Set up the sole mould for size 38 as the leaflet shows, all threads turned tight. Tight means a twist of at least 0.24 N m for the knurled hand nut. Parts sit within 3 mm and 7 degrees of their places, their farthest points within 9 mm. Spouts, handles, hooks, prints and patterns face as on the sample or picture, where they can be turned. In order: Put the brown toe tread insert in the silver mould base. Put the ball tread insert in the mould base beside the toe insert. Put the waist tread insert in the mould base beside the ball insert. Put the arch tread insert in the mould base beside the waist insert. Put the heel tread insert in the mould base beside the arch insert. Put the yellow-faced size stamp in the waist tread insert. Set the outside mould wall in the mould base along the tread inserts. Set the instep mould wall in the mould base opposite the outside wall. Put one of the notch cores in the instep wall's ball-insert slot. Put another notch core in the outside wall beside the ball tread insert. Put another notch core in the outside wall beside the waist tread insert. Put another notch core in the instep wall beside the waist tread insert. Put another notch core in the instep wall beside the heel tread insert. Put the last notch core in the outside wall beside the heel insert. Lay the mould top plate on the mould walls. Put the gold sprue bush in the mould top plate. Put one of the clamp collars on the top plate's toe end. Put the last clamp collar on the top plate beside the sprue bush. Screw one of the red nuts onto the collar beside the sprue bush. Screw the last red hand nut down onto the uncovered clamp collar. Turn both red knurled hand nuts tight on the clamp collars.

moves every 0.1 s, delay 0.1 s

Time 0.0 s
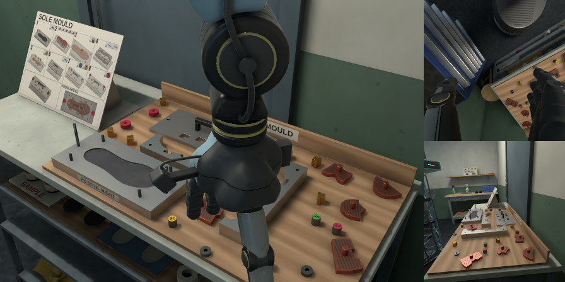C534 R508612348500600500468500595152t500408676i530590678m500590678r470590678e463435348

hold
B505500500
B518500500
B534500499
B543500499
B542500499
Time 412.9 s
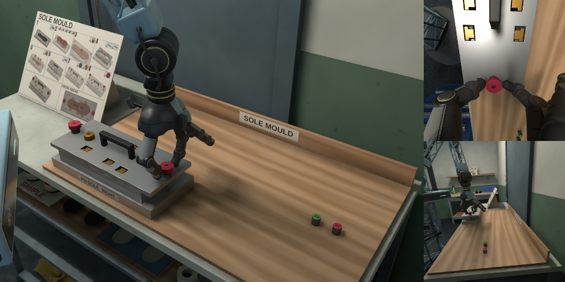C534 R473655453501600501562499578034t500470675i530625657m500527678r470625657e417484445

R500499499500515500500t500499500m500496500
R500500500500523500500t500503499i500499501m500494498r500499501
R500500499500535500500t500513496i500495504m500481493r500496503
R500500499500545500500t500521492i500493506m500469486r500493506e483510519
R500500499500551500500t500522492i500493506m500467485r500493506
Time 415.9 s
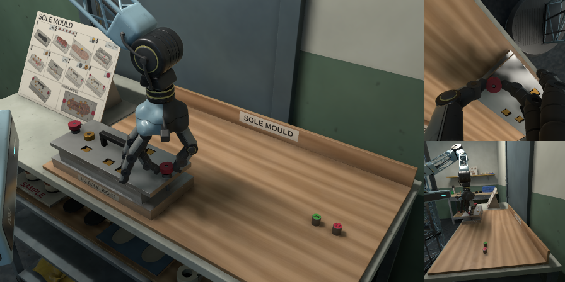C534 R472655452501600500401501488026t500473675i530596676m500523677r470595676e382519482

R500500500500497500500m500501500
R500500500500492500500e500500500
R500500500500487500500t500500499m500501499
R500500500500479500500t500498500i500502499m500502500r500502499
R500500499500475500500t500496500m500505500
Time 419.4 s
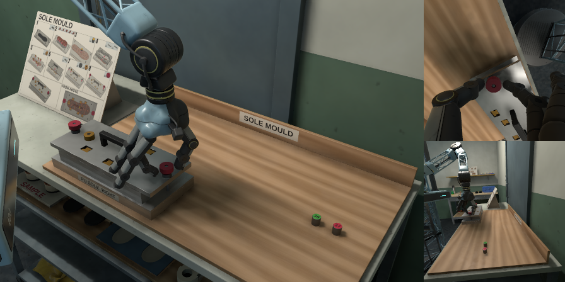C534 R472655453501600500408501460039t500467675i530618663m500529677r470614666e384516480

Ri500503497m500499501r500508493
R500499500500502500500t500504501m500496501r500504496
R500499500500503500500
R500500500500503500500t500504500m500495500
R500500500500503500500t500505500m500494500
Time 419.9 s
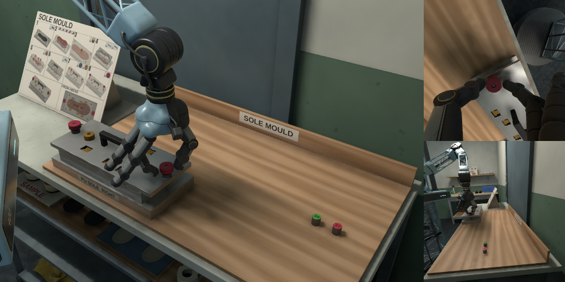C534 R472655453500600500408500462035t500469676i530621661m500527678r470622660e383517480

R500500500500505500500t500501500m500494500
R500500500500508500500t500504499m500493498
R500500500500515500500t500513496i500501499m500480492r500501499
R500500500500520500500t500522492i500497503m500468485r500497502
R500500500500515500500t500524490i500493505m500465483r500494505
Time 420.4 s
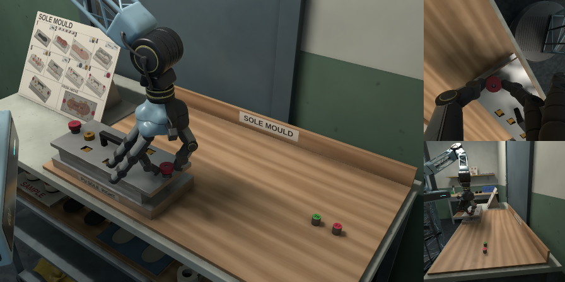C534 R472655453500600500403500474029t500471676i530620661m500523678r470620661e383518481

Rt500525490i500492506m500465483r500494505
Ri500492506r500496503
Ri500492505r500496503
Rt500518494i500495503m500473489r500498501
R500500499500501500500t500506498i500502499m500490497r500501500
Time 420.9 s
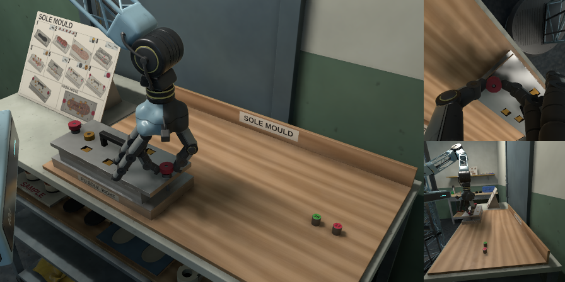C534 R472655453500600500401500487027t500473675i530611668m500523678r470611668e382519482

Rt500499500i500506496m500500501r500503498
Rm500501500
R500499500500498500500
R500500500500493500500t500499500m500500499e499500500
R500500499500486500500t500498500m500502500
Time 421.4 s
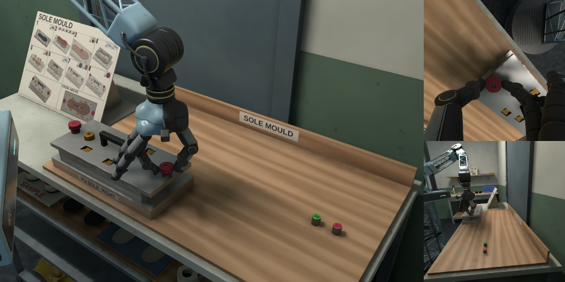C534 R472655453500600500401500487031t500470676i530612667m500525678r470612668e382519482

R500500499500474500500t500495500i500504497m500507500r500504497
R500499499500463500500t500494500i500508494m500506500r500507495e507487492
R500499499500457500500t500497500i500509493r500510492
R500500500500455500500t500500499i500507494r500508493e509486491
R500500500501455500500t500502500i500505496r500505496
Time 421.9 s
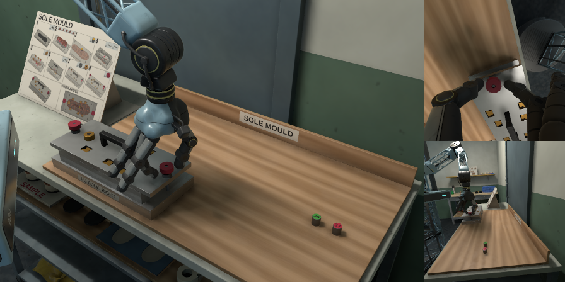C534 R472655452500600500419500441042t500465676i530619662m500531678r470617664e385514479

R501500500500455500500r500505496e511485489
R501499499500455500500i500502498e510486489
R500500500500455500500
R500500500500455500500i500502498r500503497e513484486
R500500500500454500500i500503497e513484486
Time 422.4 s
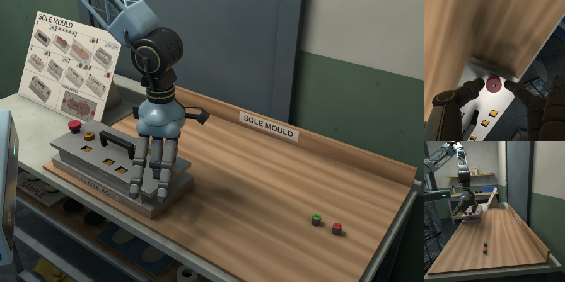C534 R473655452501600500487500401041t500467676i530622659m500531678r470622659e391506473

R500499500500453500500
R501499500500453500500e515484484
R501499499500453500500i500504496
R500500500500453500500r500504496e515486484
R500500500500452500500
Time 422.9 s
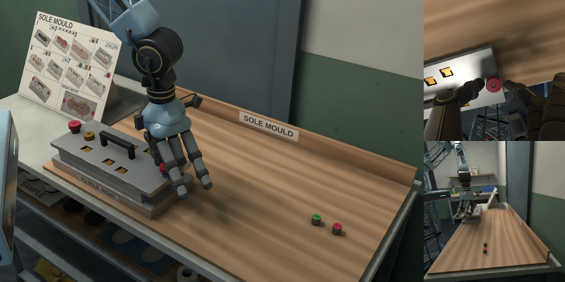C534 R473655452501600500565499424041t500467676i530622659m500531678r470622659e398498465

R500500500500452500500e517487483
R501500500500452500500
R500500500500451501500
R500500500500450501500e518488481
R500499500500449500500
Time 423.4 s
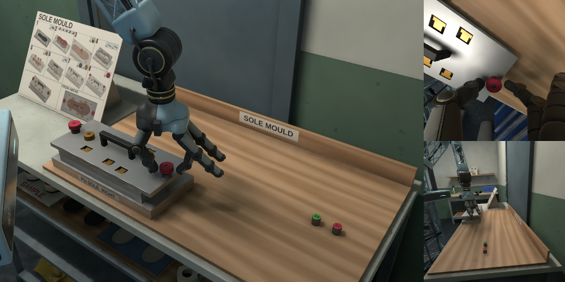C534 R473656453501600500600499500041t500467676i530622659m500531678r470622659e408490455

R500499501500449500500
R500499501500448500500e518490480
R500500500500446500500
R499500500500447500500e518492481
R499500500500463501500
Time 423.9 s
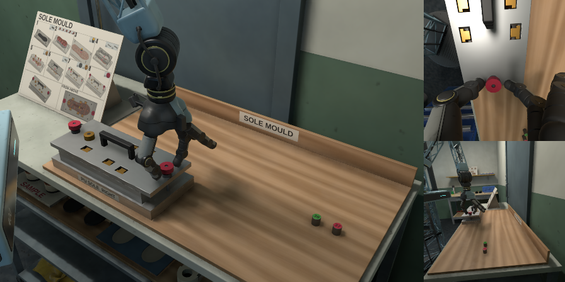C534 R473655453501600500567500574041t500467676i530622659m500531678r470622659e417485445

R500500500500484501500
R500500500
hold
hold
hold
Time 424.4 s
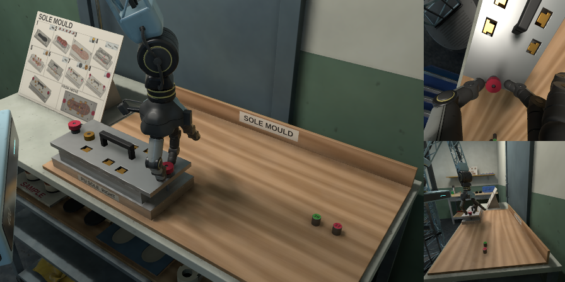C534 R473655453500600500529500596041t500467676i530622659m500531678r470622659e420483442

R500503500t500498500m500501500
R500506500
R500507499m500501500
R500505499
R500504499
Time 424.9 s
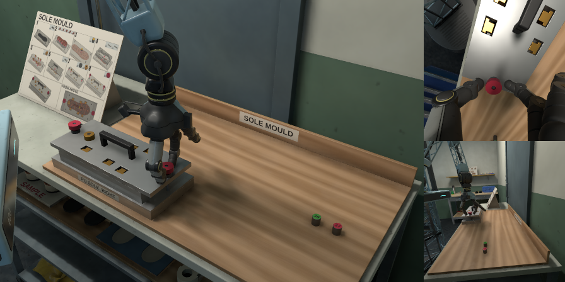C534 R473657453500600500530500596043t500466676i530622659m500532678r470622659e422484442

R500505500
hold
Rm500501501
Rt500499501
hold
R500504500t500500501i500503498m500500501r500502498
R500500500t500504501m500496501
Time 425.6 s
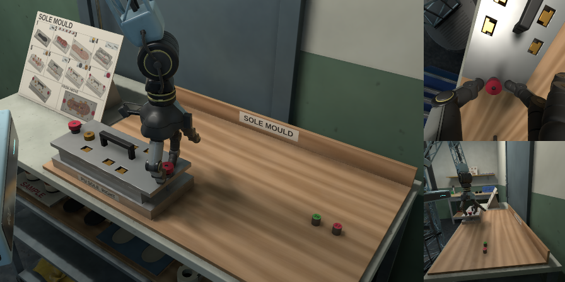C534 R473657453500600500530500595043t500466675i530622659m500532678r470622659e422484442

R500495500
R500494499t500505500m500495500
Rt500506500m500494500
Rt500506500m500494500
Rt500506500m500494500
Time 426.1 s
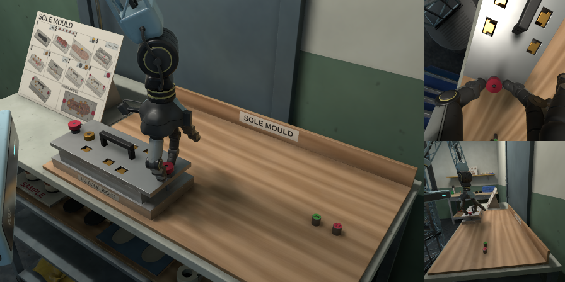C534 R473655453500600500530500595035t500470676i530624657m500528678r470621660e421483441

Rt500505498m500494498
Rt500514495i500494505m500480492r500500499
R500500501t500522491i500493506m500468485r500497503
Rt500524490i500492506m500465483r500494505
Rt500525490i500492506m500465484r500494505
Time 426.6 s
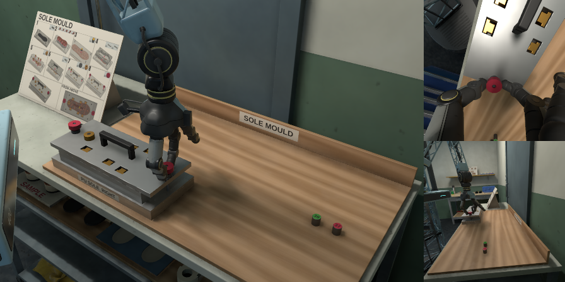C534 R473656453500600500530500595027t500474676i530619661m500523678r470618663e421483441

Ri500492506r500493505
Ri500492505r500494504
Ri500492505r500495503
R500499500500502500500i500492505r500495503
R500499500500511500500i500492505r500494503e493502505
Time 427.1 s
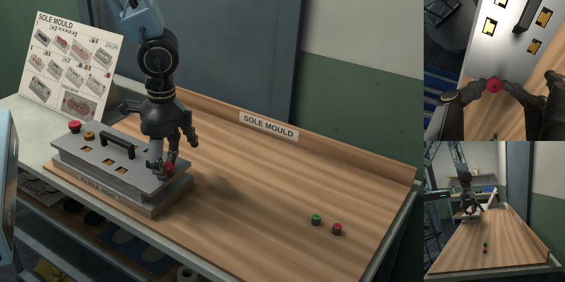C534 R473656453500600500530500595026t500474676i530607670m500523678r470608670e421483442

R500499500500524500500i500492504r500494503
R500499500500538499500i500492504r500495503
R501499500500548499500i500494503r500494503e483507519
R501499500500553500500
R501499500500553500500e480512522
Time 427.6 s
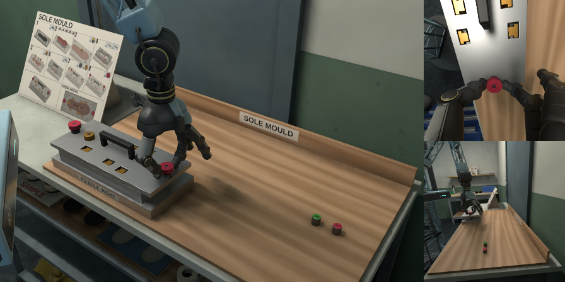C534 R473656453500600500578500563026t500474676i530596676m500523678r470599675e415486447

R501499499500552500500r500497501
R500499499500551499500e479513521
R501499499500551500500
R500499499500550500500e480515520
R500499499500549500500
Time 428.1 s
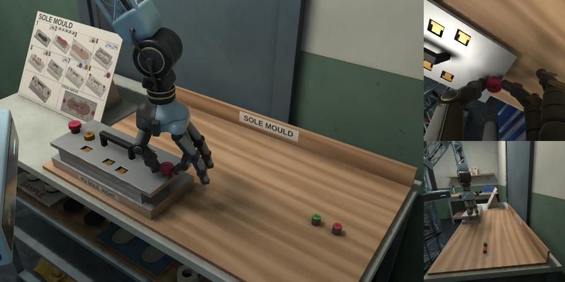C534 R473656453500600500597500477026t500474676i530595676m500523678r470595676e406492458

R500499499500549500500
R500499499500549500500e482516520
R500499498499549500500
R497500497499548500500
R499500498500547500500e485517515
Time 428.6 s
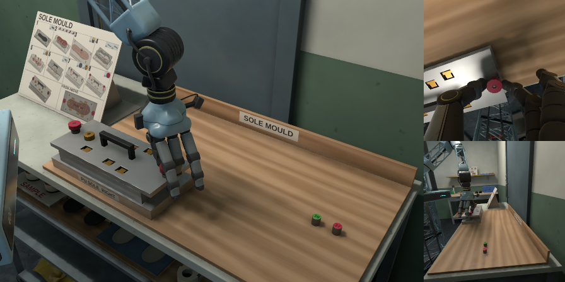C534 R473655453500600500554500416026t500474676i530595676m500523678r470595676e397500467

R500500498500545500500
R497500498500531500500
R499500499500514500500
hold
hold
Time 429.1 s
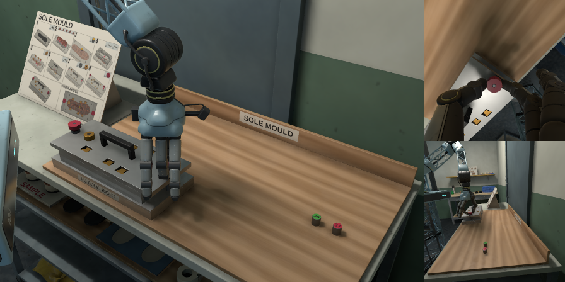C534 R473655453501600500498500400027t500474676i530595676m500524678r470595676e391505472

R500500499500513500500
R500500499500524500500e493510508
R499500499500526500500
R497500500500521501500
R497500500500512501500
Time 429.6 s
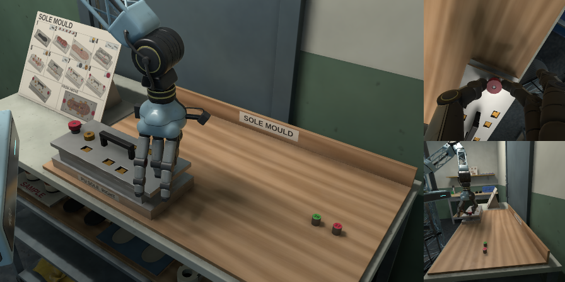C534 R473655452501600500471500404026t500474676i530595676m500523678r470595676e390508474

R499500499500505500500
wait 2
R499501499t500519493m500473489
Rt500506498m500490497
Rt500499500m500500501
Rm500501500
R499501500
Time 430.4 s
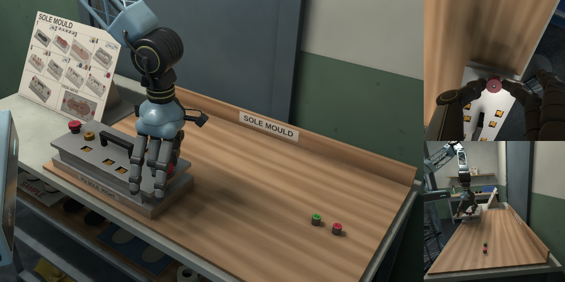C534 R473655452501600500465500406028t500472676i530595676m500524678r470595676e389509475

R499499500t500500499m500501500
R499491499t500498500m500503500
R499483500t500494500i500510495m500507500r500510495e491491493
R494475504500496500500t500491500i500517491m500508500r500519490e482486488
R487471510500490500500t500493500i500517490r500519488e474481482
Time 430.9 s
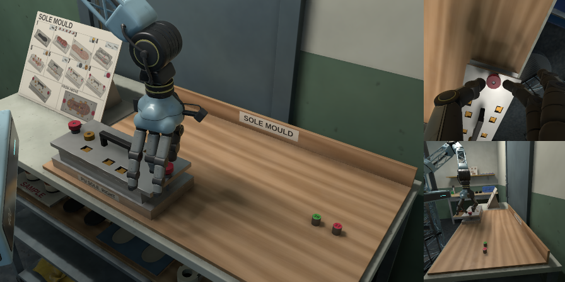C534 R472651452501600500465500406038t500468676i530600674m500530678r470601674e387507473

R474475519500480500500t500497500i500516489r500514490e466478477
R463483526500471501500i500513490r500510492e463479475
R455493532500466501500i500510492r500512490e464482475
R453498534500464500500i500506495e467484476
R453501533500464500500r500505496e472486478
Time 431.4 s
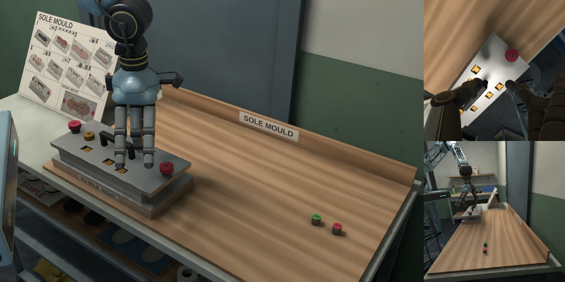C534 R456642465500600500508500400047t500463676i530622659m500534679r470622660e370496462

R454502533500464500500e476488480
R454503534500464501500i500501499e479490481
R453503534500464501500e484490482
R454502533500465501500e499483478
R454502533501465501500e512479478
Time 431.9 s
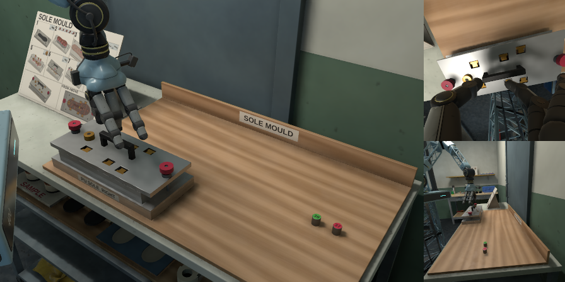C534 R431643482501600499567499426047t500463676i530625657m500534679r470624657e357491452

R455505533501465501500e516483483
R456509533501466501500e512492493
R461517529501471500500e506502505
R469522523501476501500e501509514
R481524513500485501500e502512517
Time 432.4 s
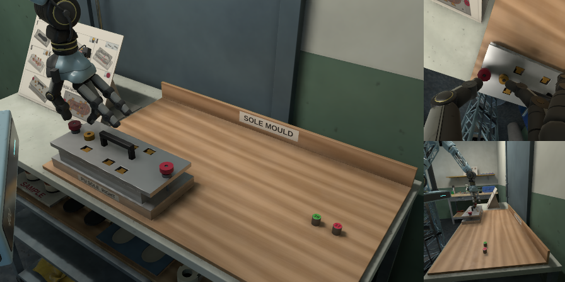C534 R409648498501600500597499475047t500463676i530625657m500534679r470624657e361486447

R492521506500493501500e505510515
R499513501e505506509
Re503501503
hold
hold
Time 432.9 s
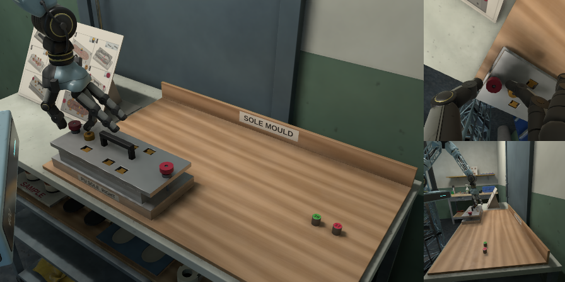C534 R406655501500600500599500485047t500463676i530625657m500534679r470624657e362490453

hold
hold
R500500499
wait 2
R500500499500499500500t500502500m500497500
R500500499500498500500t500506500m500494500
hold
R501499500t500506500m500494500
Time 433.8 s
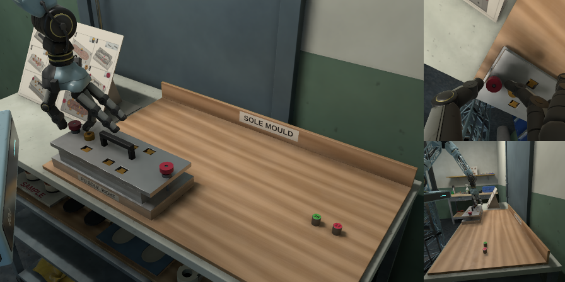C534 R406656501500600500599500486043t500465676i530625657m500531679r470624657e362490453

Rt500506500m500494500
R500500500501499500500t500506500m500494500
R500500500501498500500t500506500m500494500
R500500500500497500500t500504499i500499501m500493498
R501500500500495500500t500513496i500495505m500479492r500496503
